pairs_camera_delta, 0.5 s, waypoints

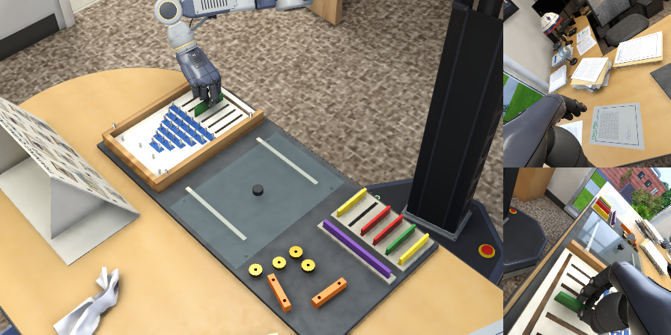R -106 -170 1648, 3 70 71, 64 53 -55, 1, tips 14 39 124, 23 54 126, 6 55 125, -10 42 56, -22 42 51. L 527 9 989, 4 65 76, 58 -64 51, 96, tips 15 12 123, 21 -106 124, 4 -106 125, -13 -107 122, -28 -104 102. Base. Camera 1189, -4 -65 -76

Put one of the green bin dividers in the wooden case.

R: position x=-3 y=+5 z=+4 rotation rx=+0.6 ry=+4.4 rz=-3.9 grip=-1 thumb thumb_x=+3 thumb_y=+13 thumb_z=-5 index index_x=-2 index_y=-9 index_z=-4 middle middle_x=+0 middle_y=-7 middle_z=-4 ring ring_x=-1 ring_y=+1 ring_z=+0 little little_x=+1 little_y=-1 little_z=+1 | L: position x=+0 y=+0 z=+0 rotation rx=+0.1 ry=+0.0 rz=+0.0 | base forward=+0 left=+0 turn_left=+0.0
